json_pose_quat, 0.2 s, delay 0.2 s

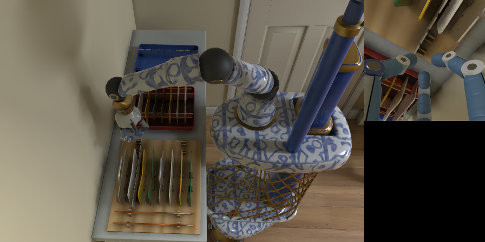R 517 119 126, -8 -2 -100, 100 1 -8, 23, tips 0 -20 146, 17 10 146, -17 9 146. Base. Camera 295 820 1143, 4 -60 -80, -100 -4 -2
{"arm": {"position": [0.517, 0.119, 0.126], "rotation": [0.020, -0.704, -0.709, 0.034], "gripper": 0.023, "thumb": [0.000, -0.020, 0.146], "index": [0.017, 0.010, 0.146], "middle": [-0.017, 0.009, 0.146]}, "base": [0.000, 0.000, 0.000]}

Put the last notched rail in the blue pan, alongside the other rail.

{"arm": {"position": [0.518, 0.122, 0.108], "rotation": [0.021, -0.703, -0.710, 0.030], "index": [0.017, 0.009, 0.146]}}
